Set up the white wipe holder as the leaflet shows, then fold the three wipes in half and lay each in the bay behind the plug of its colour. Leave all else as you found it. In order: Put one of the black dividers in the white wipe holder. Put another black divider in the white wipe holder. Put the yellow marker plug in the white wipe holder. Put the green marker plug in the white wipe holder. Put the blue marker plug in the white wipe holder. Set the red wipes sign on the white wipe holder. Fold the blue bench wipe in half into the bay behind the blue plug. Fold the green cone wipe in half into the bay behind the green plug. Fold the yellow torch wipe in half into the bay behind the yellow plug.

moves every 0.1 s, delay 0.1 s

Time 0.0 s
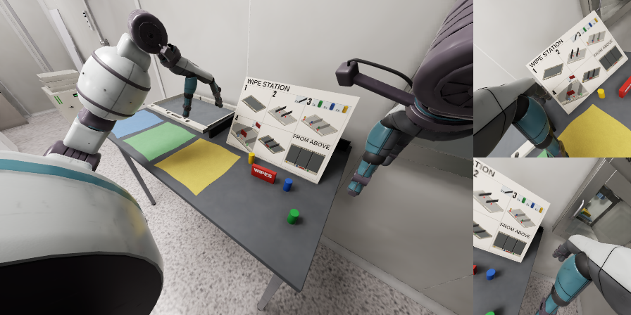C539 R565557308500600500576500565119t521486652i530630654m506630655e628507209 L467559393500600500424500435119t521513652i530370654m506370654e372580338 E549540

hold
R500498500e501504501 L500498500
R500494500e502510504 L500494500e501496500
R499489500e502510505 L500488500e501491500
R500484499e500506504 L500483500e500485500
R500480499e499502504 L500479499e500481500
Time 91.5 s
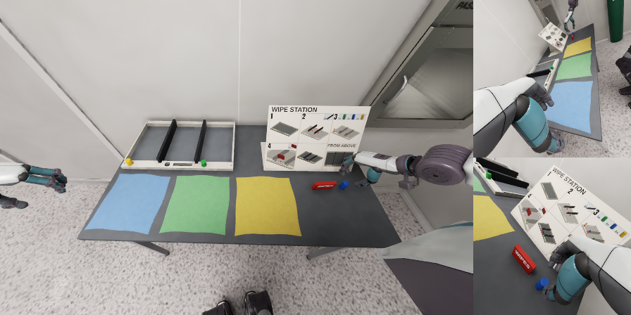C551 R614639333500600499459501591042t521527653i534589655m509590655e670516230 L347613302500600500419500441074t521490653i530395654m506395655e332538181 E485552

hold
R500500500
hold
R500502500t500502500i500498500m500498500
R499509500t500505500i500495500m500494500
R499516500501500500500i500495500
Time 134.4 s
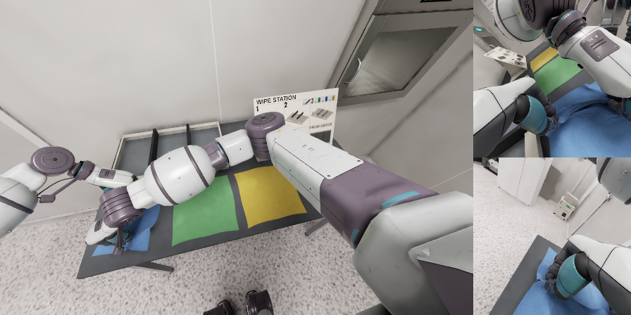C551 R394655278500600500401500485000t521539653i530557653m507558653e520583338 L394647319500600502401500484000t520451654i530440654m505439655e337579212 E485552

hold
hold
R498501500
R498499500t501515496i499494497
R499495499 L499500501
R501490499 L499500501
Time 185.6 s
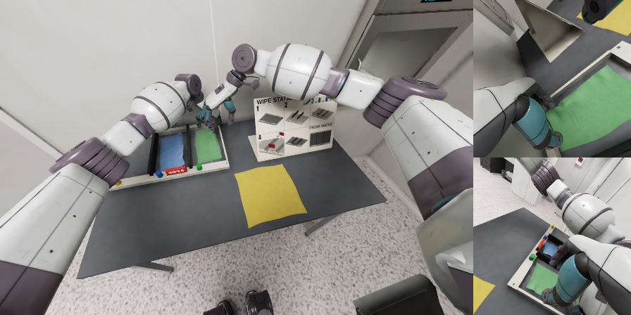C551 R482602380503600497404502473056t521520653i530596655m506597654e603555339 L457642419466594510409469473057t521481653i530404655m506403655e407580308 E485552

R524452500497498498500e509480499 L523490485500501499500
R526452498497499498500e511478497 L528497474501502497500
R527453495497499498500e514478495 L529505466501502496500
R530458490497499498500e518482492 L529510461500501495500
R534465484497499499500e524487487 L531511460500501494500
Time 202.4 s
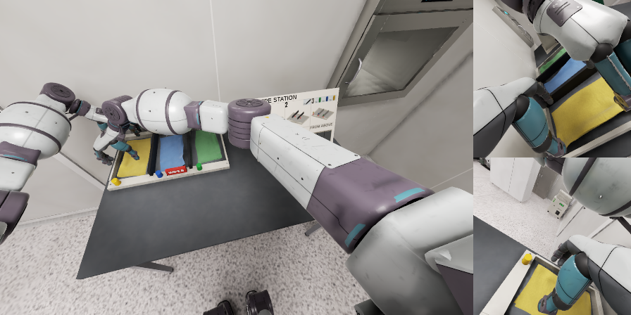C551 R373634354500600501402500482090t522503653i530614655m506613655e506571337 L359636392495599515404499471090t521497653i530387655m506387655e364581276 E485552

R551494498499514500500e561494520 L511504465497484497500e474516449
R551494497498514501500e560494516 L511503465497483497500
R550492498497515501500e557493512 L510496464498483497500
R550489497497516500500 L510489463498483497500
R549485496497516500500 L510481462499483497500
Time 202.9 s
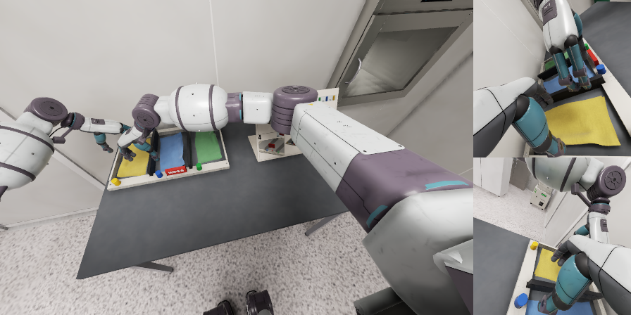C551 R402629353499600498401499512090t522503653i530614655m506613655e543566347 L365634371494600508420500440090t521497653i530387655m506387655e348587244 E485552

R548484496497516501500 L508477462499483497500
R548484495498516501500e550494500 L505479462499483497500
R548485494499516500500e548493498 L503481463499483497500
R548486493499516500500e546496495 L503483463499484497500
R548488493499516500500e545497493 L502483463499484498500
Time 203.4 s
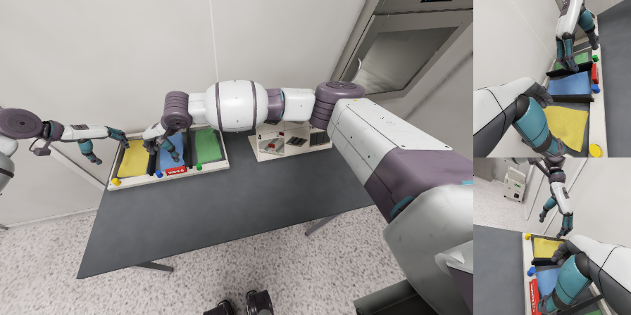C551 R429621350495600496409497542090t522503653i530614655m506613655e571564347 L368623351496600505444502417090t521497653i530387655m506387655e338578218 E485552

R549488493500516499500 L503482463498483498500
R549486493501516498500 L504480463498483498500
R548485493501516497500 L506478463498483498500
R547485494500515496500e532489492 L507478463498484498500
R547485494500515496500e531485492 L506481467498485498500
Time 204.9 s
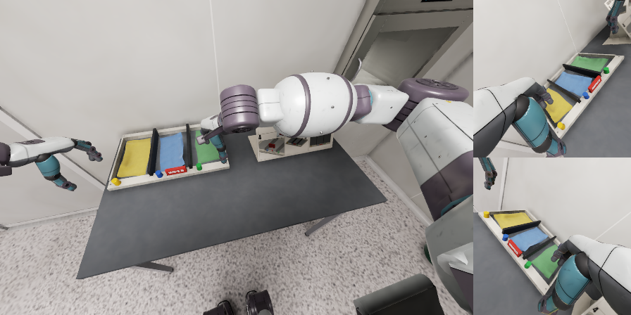C551 R478606344500600500445500584090t522503653i530614655m506613655e609557335 L373606321500600500487501401090t521497653i530387655m506387655e331547187 E485552

hold
hold
hold
hold
hold
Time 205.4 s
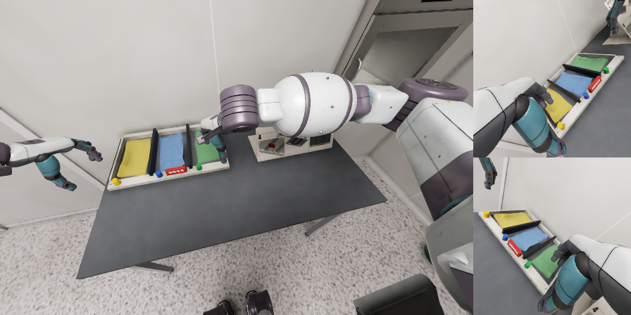C551 R478606344500600500445500584090t522503653i530614655m506613655e609557335 L373606321500600500487500401090t521497653i530387655m506387655e331547187 E485552

hold
hold
hold
hold
hold
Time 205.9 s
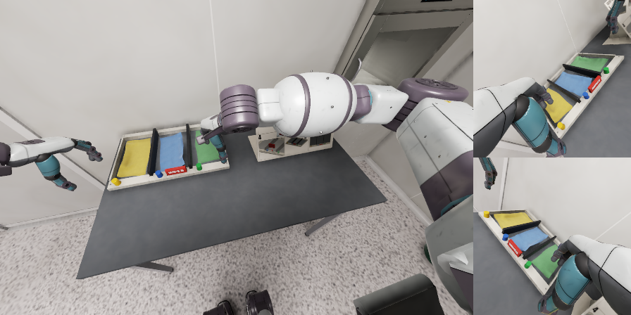C551 R478606344500600500445500584090t522503653i530614655m506613655e609557335 L373606321500600500487500401090t521497653i530387655m506387655e331547187 E485552

done
